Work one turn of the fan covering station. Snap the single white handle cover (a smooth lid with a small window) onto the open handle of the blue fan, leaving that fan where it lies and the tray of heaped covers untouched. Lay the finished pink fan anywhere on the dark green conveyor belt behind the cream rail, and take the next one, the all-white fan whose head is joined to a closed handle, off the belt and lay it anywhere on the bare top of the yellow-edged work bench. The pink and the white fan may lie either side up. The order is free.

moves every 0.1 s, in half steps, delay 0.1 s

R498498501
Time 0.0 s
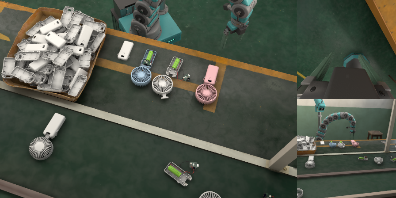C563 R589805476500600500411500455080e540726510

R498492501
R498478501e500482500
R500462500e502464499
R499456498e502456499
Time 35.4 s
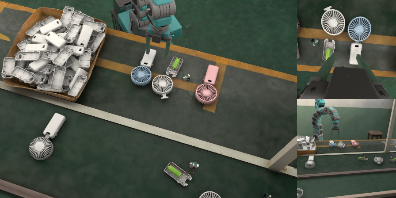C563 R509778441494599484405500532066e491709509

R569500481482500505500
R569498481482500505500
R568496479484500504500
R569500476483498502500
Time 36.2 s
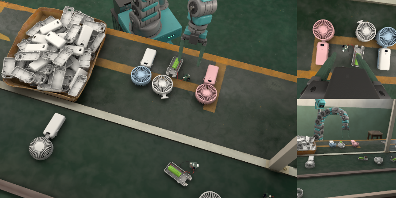C563 R540778431486590459405500532066e519711512

R565506486482500505500
R567508482482498505500
R567512480484498504500
R549520485489500501500
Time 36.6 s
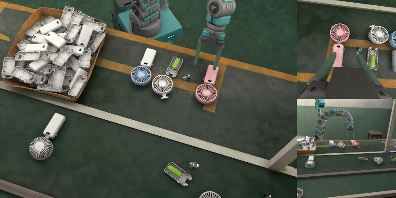C563 R555780427482584449405499531066e534715514

R529526491
R515522494
R508516498
hold
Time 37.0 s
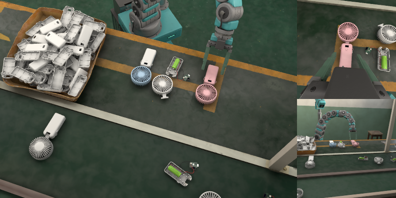C563 R561784425482583447405500531066e539718513

hold
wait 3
R497500499
hold
hold
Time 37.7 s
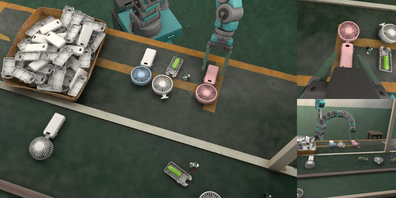C563 R560785425483583447405500531066e539718513

hold
R496500502
R496504502
R497506499
R497508499
R496510497
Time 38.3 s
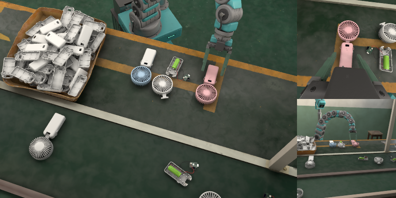C563 R560786425483583447405500531066e539719513

R496510497
R499508498e496502493
R499508498
R496508497
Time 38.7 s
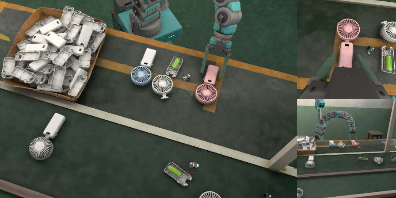C563 R560789425483583447405500531066e538719512

R495508498
R497508499
R497508499
R497506499
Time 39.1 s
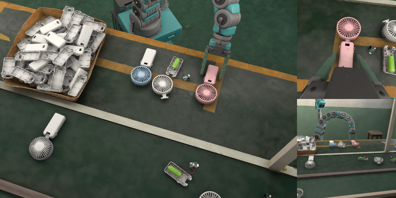C563 R560791424483583447405500531066e539720511

hold
hold
R496500502500500500469
hold
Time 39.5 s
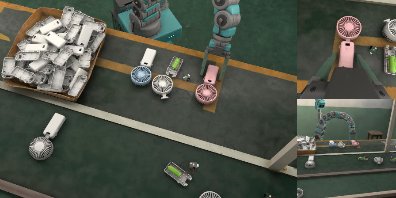C563 R560792424483583447405500531066e539720511

hold
hold
hold
hold
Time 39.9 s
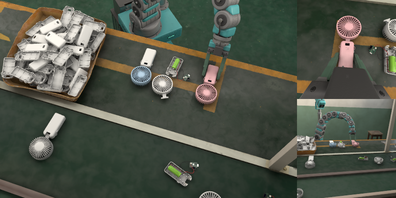C563 R560792424483583447405500531044e539720511

hold
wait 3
R498490501
R500482500
R498466501
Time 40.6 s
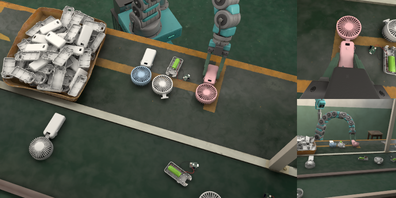C563 R560790424483583447405500531043e539720511

R496452500
R482440487
R463442474500498500500
R445458461
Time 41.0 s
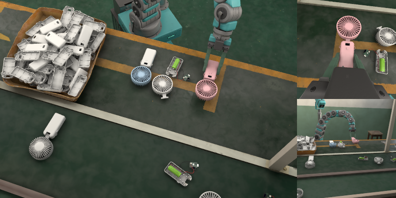C563 R556779421483583447405500531043e534716509

R433476456
R427492453
R428496455
R427498453498498501500
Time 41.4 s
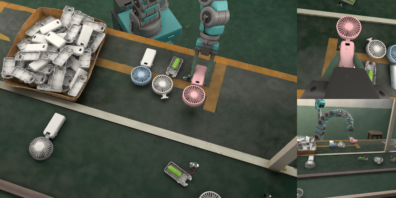C563 R541776411484583447405500530043e524715503

R427498453
R425498454
R425498454
R427498453
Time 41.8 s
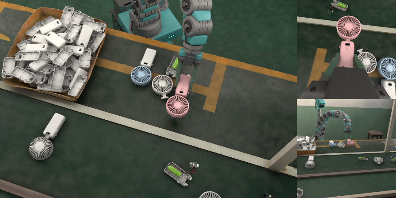C563 R525776401484583447404500529043e514715495

R431500451
R431498453498498501500
R434496454
R431496453
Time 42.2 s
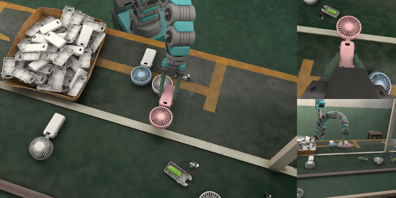C563 R510776390484583447404500528043e505717486

R429498452
R427498453
R426496456
R430500458498498501500
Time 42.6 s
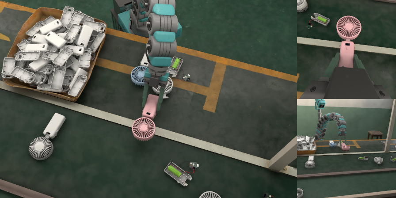C563 R494776379485583447404500528043e497721477

R432504457
R431502456
R431500453
R431500451
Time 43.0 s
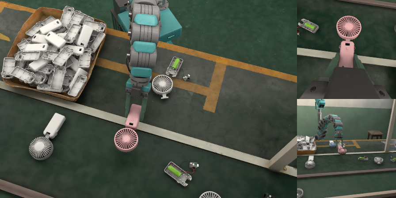C563 R478777369485584448404500527043e490727467

R435506451
R439520451
R449532452496498502500e491558446
R468540465e490542465
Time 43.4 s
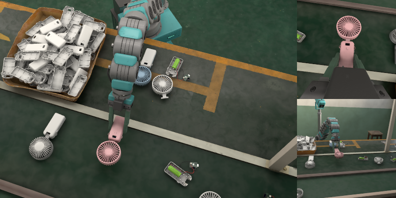C563 R465782359486584447404500527043e487738453

R483536482e491520487
R496528493
R500516496
R500508500
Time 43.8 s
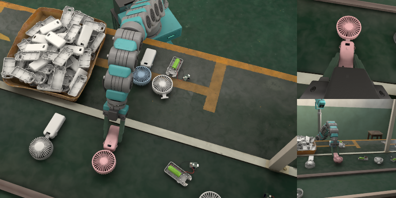C563 R462788355485583446404500527043e485741452

hold
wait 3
R501498502
hold
R504496503
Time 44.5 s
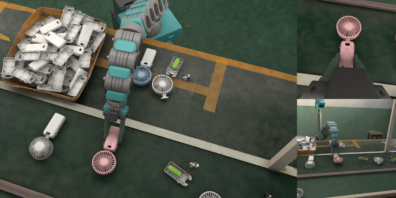C563 R462789356485583446404500527043e485741452

hold
R501498502
hold
hold
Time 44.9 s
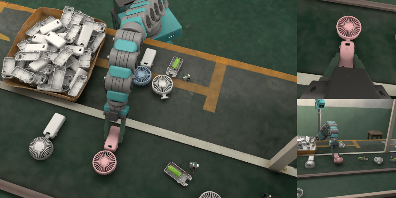C563 R462789356485583446404500527043e485741452

R501498502
R502504504
R502508504
R501506502
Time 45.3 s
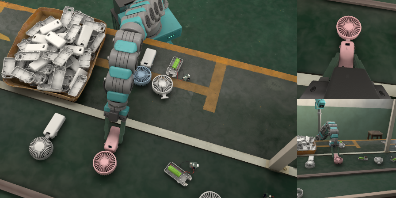C563 R463791356485583447404500527043e484741453

R501502502
R499500503
R499498503
R499498503
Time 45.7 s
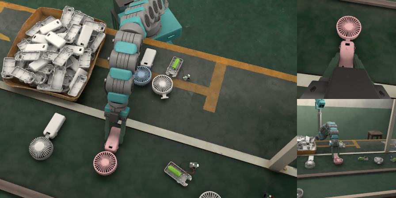C563 R463792356485583446404500527043e484741453

R501500502
R501502502
R501504502
R501506502
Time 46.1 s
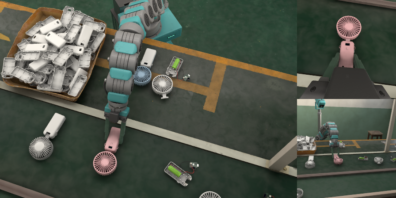C563 R463792356485583446404500527043e484741453

R501498502
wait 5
R499498503500500500523
hold
hold
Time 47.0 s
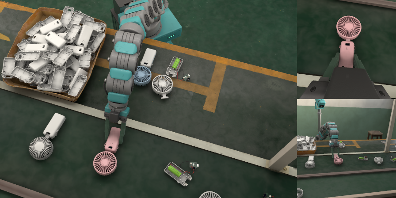C563 R463792356485583446404500527043e484741453

hold
hold
hold
hold
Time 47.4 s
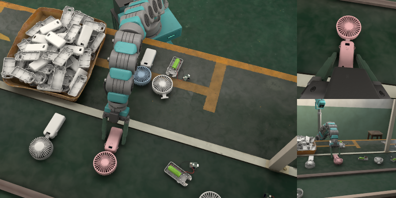C563 R463792356485583446404500527066e484741453

hold
R502492504
R503484505
R504472512
R501462518
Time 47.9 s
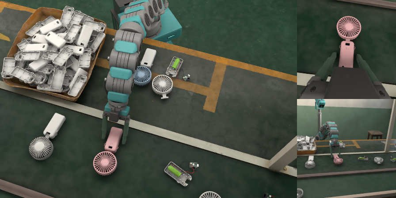C563 R463790357485583446404500527066e484740454

R489452526
R475452529500502500500
R453468527500506500500
R435488523500506500500
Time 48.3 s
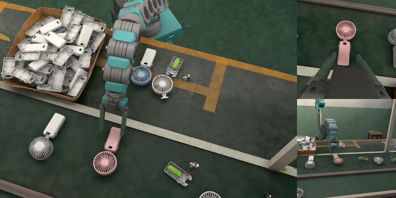C563 R459780362484583446404500528066e481735459

R428498523500506500500
R429498525500506500500
R433496523500506500500
R432498521500506500500
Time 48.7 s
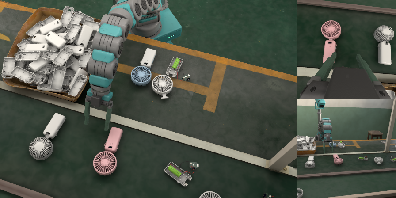C563 R444780367482583447405500532066e473735461

R432500521500506500500
R432502525498506501500
R433502527498508501500
R435500526500506500500
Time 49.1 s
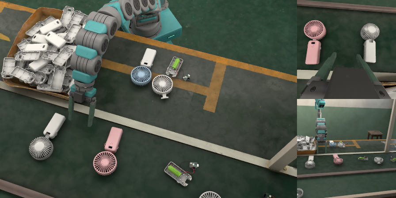C563 R429781372480582447407501536066e465735464

R434502524500506500500
R434506522500506500500
R445508516
R458510507499502503500
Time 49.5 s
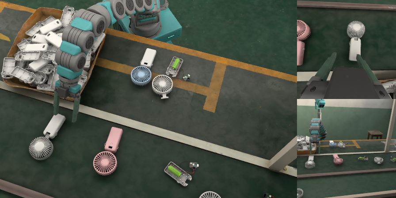C563 R414782376478583448408501540066e458738464

R473510501
R487508498
hold
hold
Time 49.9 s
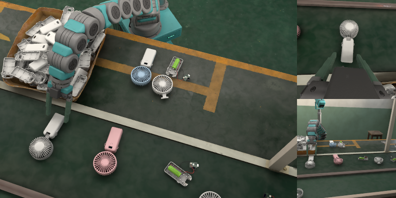C563 R409785376477582448409500541066e456740463

R501496502
hold
hold
R500500500
R499504498
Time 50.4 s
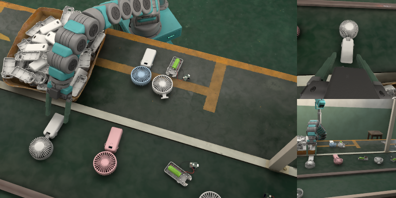C563 R409785376477582448409500541066e456740463

R497508499
R497508499
R499506498
R499506498
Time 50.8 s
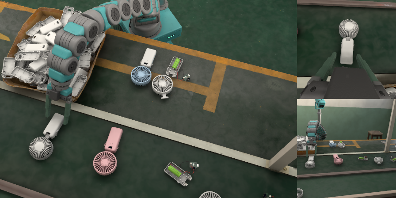C563 R408787375477582448409500541066e456742462

R497506499
R497508499
R499508498
R499506498
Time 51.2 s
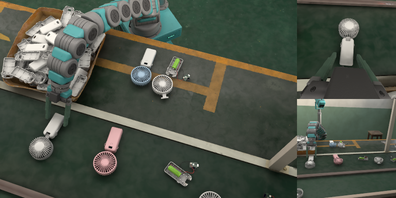C563 R408789374477582448409500541066e455743462

R499506498
R498506501
R500504500
hold
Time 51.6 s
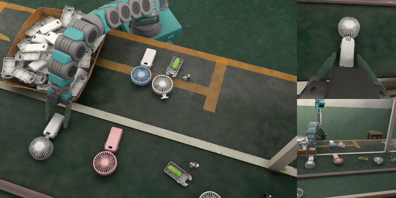C563 R407791374477582448409500541066e455744461

R501496502498500501500
hold
hold
R503500501500500500469
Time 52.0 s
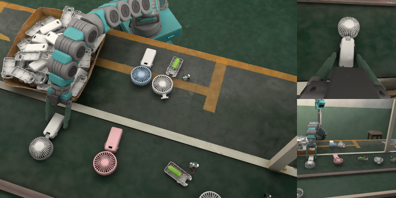C563 R407791374477582448409500541066e455743462

hold
R501498502
hold
hold
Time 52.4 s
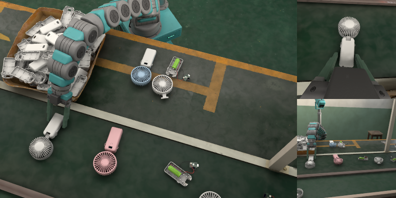C563 R407791374477582448409500541048e455743462

hold
hold
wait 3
R502490504
R505482504
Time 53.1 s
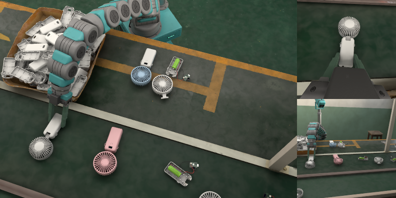C563 R408791374477582448409500541043e455743462

R510470506
R517460507
R531448511500498500500
R545444512
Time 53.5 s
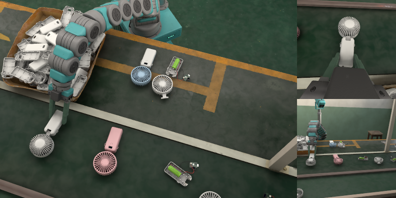C563 R412783375477582448409500541043e458739463

R559450509500498500500
R566464508500498500500
R568472513500498500500
R570474521
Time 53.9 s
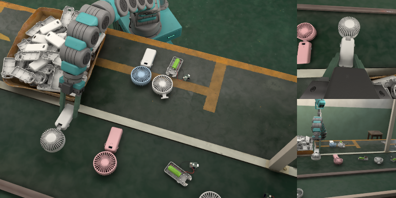C563 R425774377477582447408500539043e465731468

R567482532499498498500
R560488547501496497500
R552492558
R546492564
